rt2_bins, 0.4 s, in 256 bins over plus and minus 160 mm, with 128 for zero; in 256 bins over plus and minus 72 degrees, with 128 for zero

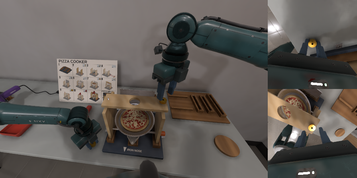R 414 -72 1052, 0 -1 -100, 65 -76 1, 45. L 327 235 776, 0 -1 -100, 87 -49 0, 27. Base. Camera 115 10 1297, 78 9 -61, 11 -99 0

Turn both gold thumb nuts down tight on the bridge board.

0 129 129 115 129 128 128 150 128 128 145 128 128 128 213 128 128 128
